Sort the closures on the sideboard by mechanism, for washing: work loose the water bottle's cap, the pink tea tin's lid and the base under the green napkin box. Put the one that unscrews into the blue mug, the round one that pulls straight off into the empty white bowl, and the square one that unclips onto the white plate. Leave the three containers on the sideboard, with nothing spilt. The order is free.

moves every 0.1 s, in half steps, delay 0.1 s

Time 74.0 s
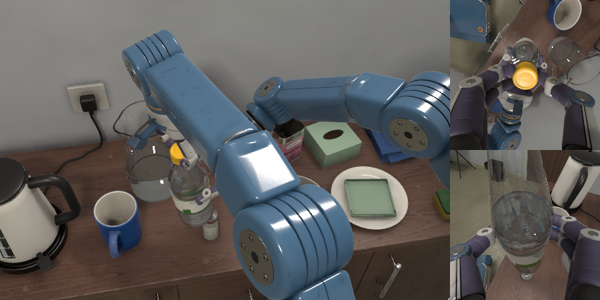C550 R487701400428552455443493582066t500456645i512539646m488539646e580627372 L484670394507599515426495567031t500526645i512479647m488477646e526612312

L506498494500492498500t500474489i500520492m500520493
L508498492500480498500t500471487i500522491m500522492
L508498492500468496500t500468485i500525489m500525490
L508496492498456494500t500467484i500526489m500526490
L508496492498450492500
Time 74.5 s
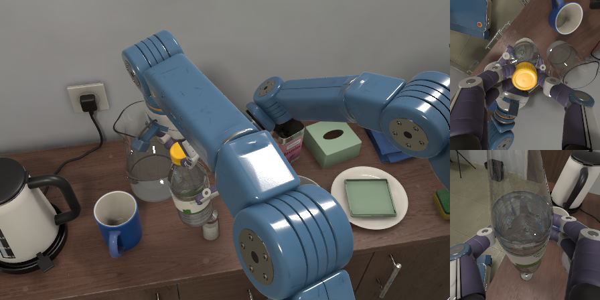C550 R486701400428552454443493582066t500456645i512539646m488539646e580627372 L484670394507599515418497557029t500525645i512479646m488478646e526612312

L508498492495442490500
L506498492495436490500
L506498492495424488500
L507496490495412486500
L507496490493400484500
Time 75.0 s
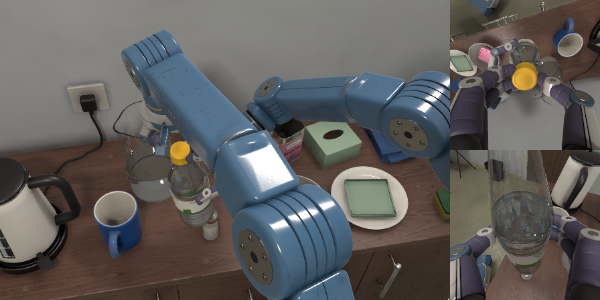C550 R487701400428552454443493582066t500456645i512539646m488539646e580627372 L483670394507599515400506507029t500524645i512479646m488478646e526612312

L507496490493398484500
L508496492493396484500
L508496492493394484500
L510496491493392484500
L510496491493392482500
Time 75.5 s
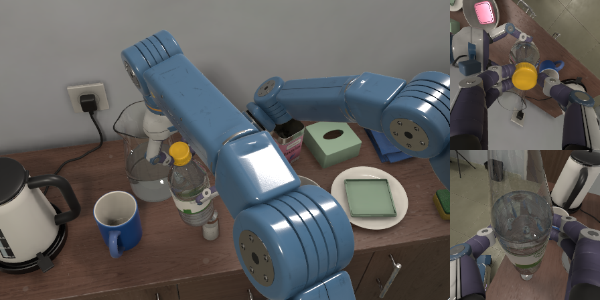C550 R487701400428552455443493582066t500456645i512539646m488539646e580627372 L483670394507599515436516425029t500524645i512479646m488478646e526611311

L510496491493394482500
L508496492493392482500
L508496492493394484500
L508496492493394484500
L510496491493394482500
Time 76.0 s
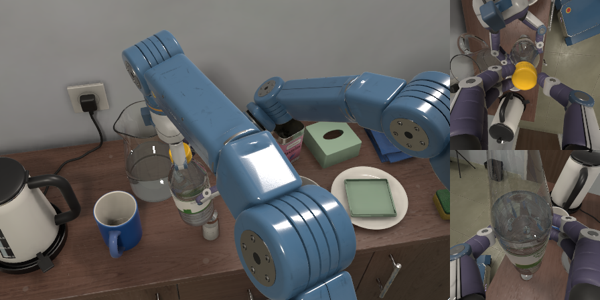C550 R487701400428552455443493582066t500456645i512539646m488539646e580627372 L484669394507599516528513405029t500524645i512479646m488478646e527611311

L510496493493392482500
L508496494493394482500
L508496494493390482500
L508496492493392482500
L510496493493392482500
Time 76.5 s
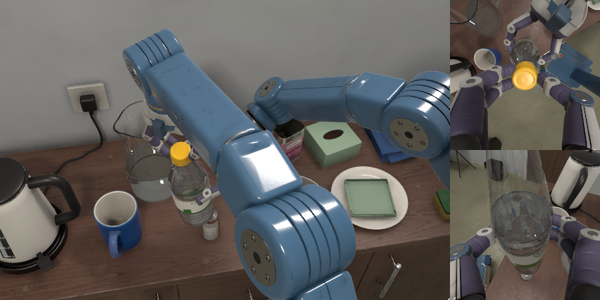C550 R487701400428552455443493582066t500456646i512539646m488539646e580627372 L484669394507599516595498469029t500524645i512479646m488478646e526611311

L508496494493392482500
L508496494493394484500
L508498492493394484500
L508498492493392482500
L506496492493394482500
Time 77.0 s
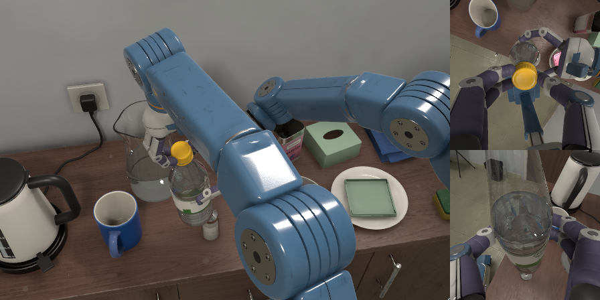C550 R487701400428552455443493582066t500455646i512539646m488539646e580627372 L484669394506599515579486560029t500524645i512479646m488478646e527611312

L506496494493392482500
L506496494493396484500
L506496492493400484500
L505492490495420488500t500468485m500526489
L507490490495440490500
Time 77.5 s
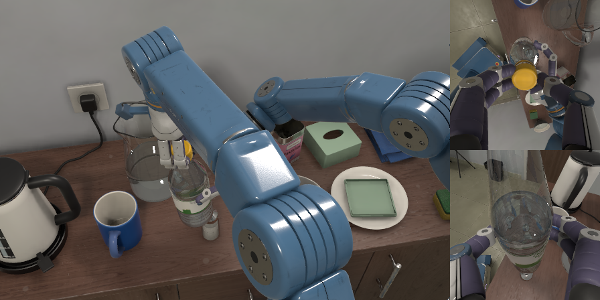C550 R487701400428552455443493582066t500456646i512539646m488539646e580627372 L484668395507599515496485599029t500524645i512479646m488478646e526612312

L507488488498464494500
L507488488
L507490488500496500500
L507494490
hold
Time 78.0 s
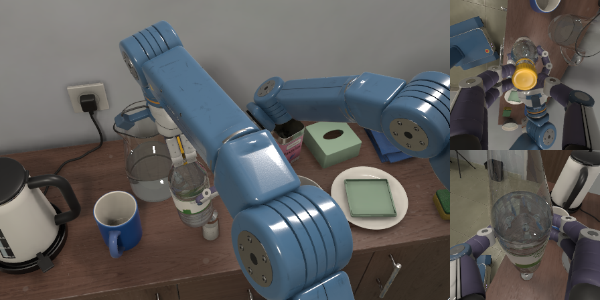C550 R487701400428552455443493582066t500456646i512539646m488539646e580627372 L483666394507599516466488593029t500524645i512479646m488478646e526611311

hold
hold
L507496490
L505492488500502500500
L501486488500508502500
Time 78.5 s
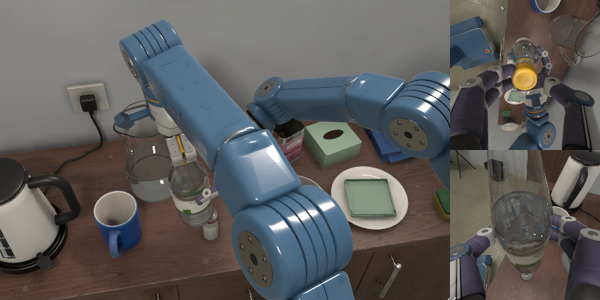C550 R487701400428552455443493582066t500456646i512539646m488539646e580627372 L483665394507599515466488593029t500524645i512479646m488478646e526611311

R506492494 L493486488500516504500
R508492502 L477496489501532510500
R513488515500502502500 L462510492503550516500
R518486535498506502500 L450534499503562522500
R525484551498508502500 L446552503505568524500
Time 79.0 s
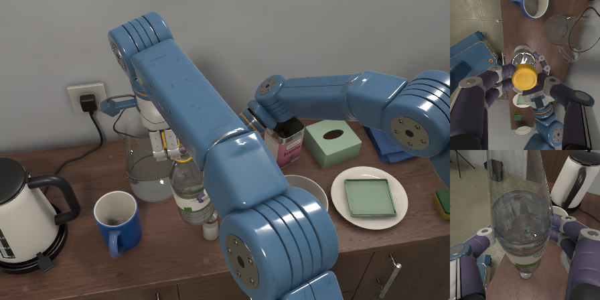C550 R487701402427552455444493582066t500456646i512539646m488539646e581627374 L477662394503599516489484598029t500524645i512479646m488478646e522614312

R532486564496508502500 L450568505505568524500
R536492572496510502500 L456576504505564524500
R536498574496512502500 L462580504507556522500
R534506572496514504500 L466582504507552520500
R536514570496514504500 L468582504505548518500
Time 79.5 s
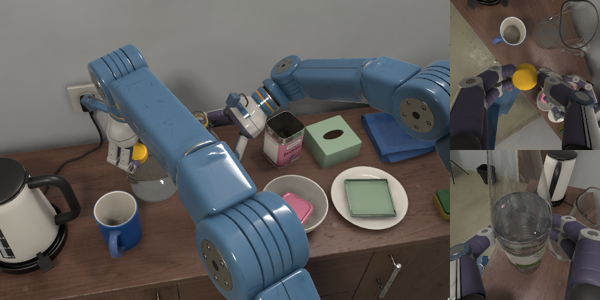C550 R494700420423549459451495587066t500456646i512539646m488539646e588631384 L462677399493597523546483587029t500524645i512479646m488478646e515618314

R538524566494516504500 L470586504505546518500
R535532562494516502500 L474586503505542516500
R537540560492516502500 L476588499505542516500
R537546556492516502500 L478588497505540514500
R537552548492518502500 L478590497503538514500
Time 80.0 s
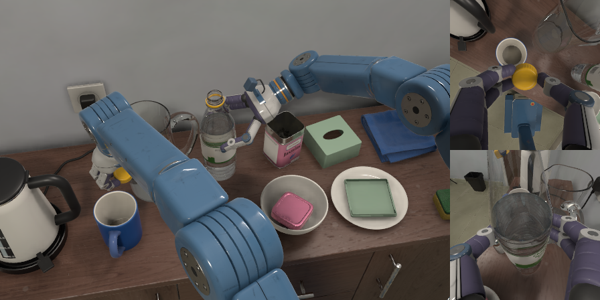C550 R501707440417545467463499593066t500456646i512539646m488539646e594642395 L452698403489594531579489560029t500524645i512479646m488478646e509625316

R536558542492518502500 L482592497503536512500
R536566536490518503500 L484590495503534510500
R533570522490516503500 L491580490502530508500
R528568508490512501500 L497566486500524506500
R524560493492508498500 L505544482498514504500
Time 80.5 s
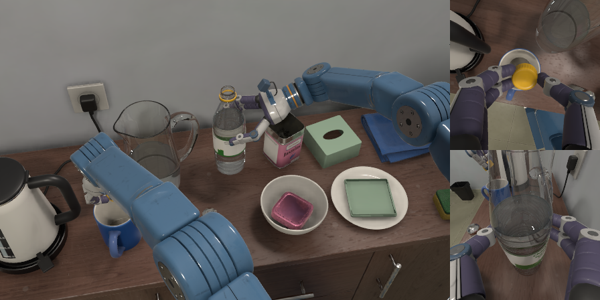C550 R507722455411540477477503597066t500456646i512539646m488539646e597658402 L444719406490592538595497532029t500524645i512479646m488478646e501638319

R521554481 L513530479498506500500
R519542475 L519520477
R518534471
R516524469 L519518477
R516520469
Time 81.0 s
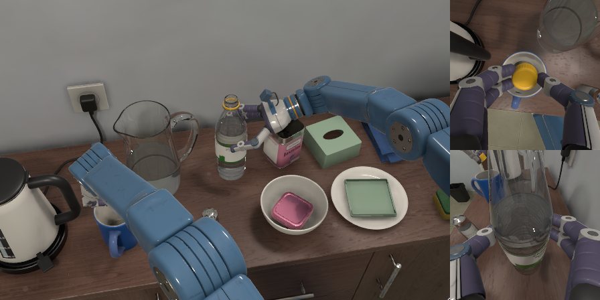C550 R508731458410539480480503598066t500456646i512539646m488539646e597668403 L443723407489591540597500526029t500524645i512479646m488478646e500640319

hold
hold
Lt500469486i500527488m500527488
hold
hold
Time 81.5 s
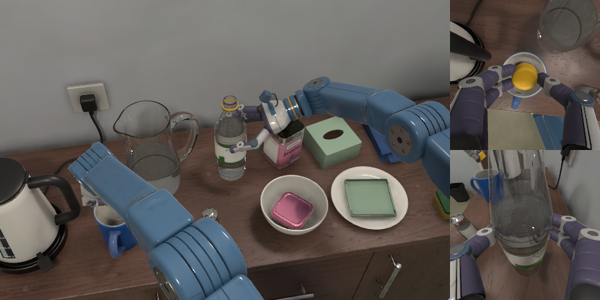C550 R508732458410539480480503598066t500456646i512539646m488539646e597669403 L442723407489591540596500526029t500525645i512479646m488478646e500641319

hold
R520520467t500509499i500493499m500494499 L521528475
R520522465t500499500i500499500m500499500 L521536475
Rt500498500i500502500m500502500 L521546475
R518520467t500497500i500504500m500504500 L519554477
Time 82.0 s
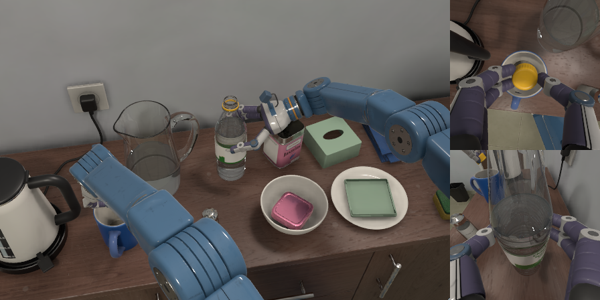C550 R508732458410539480480503598068t500454645i512539646m488539646e597669403 L443724406489591540596500526029t500525645i512479646m488478646e500641319

Rt500491500i500513500m500513500 L517558479
Rt500483500i500521500m500520500 L517556479
Rt500482499i500516500m500515500 L519544477
Rt500494500i500508500 L521532477
Rt500502500 L521524477
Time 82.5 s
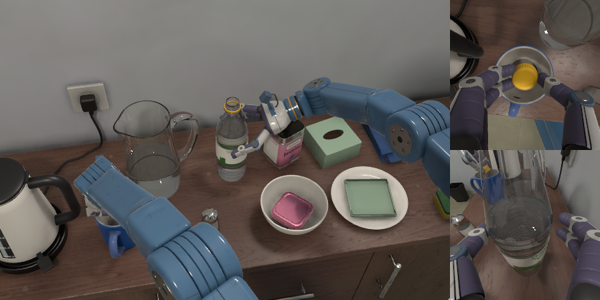C550 R508732458410539480480503598103t500438646i512558647m488557647e597669403 L443733407489591540596500526029t500525645i512479646m488478646e499646321

hold
R518520469
Rt500501500
R518520469492500496500
hold
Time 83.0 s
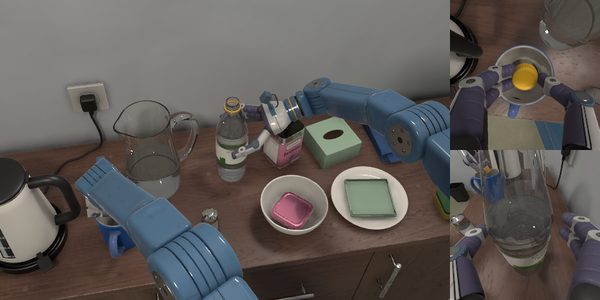C550 R508732458410539480480503598103t500439646i512559647m488559647e597669403 L443734407489591540596500526029t500525645i512479646m488478646e499646321

hold
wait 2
L519522475
L519524477
hold
hold
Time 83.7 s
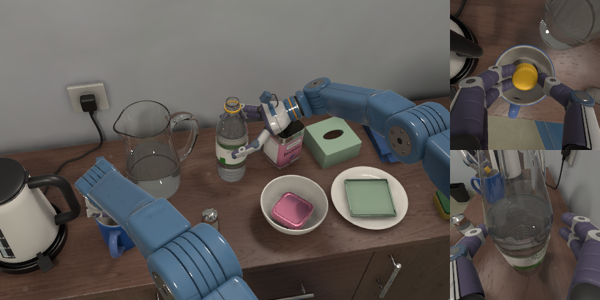C550 R508732458410539480479503598102t500440645i512559647m488559647e597670403 L443734407489591540596500526029t500525645i512479646m488478646e498647321

L521520475
hold
Rt500495500i500505500m500505500 Lt500483495i500514495m500514495
Lt500501500i500501500m500501500
Lt500502500i500498500m500498500
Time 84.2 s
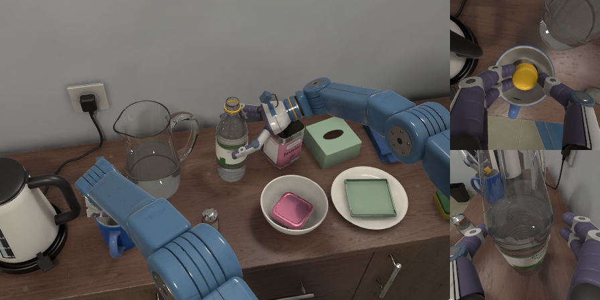C550 R508732458410539480479503598107t500437646i512562647m488561647e597670403 L443734407489591541596500526030t500525645i512479646m488478646e498647321

Ri500501500 Lt500503500i500496500m500496500
L521520475t500506500i500489500m500491500
Lt500508500i500488500m500490500
Lt500504500i500492500m500494500
Li500497500
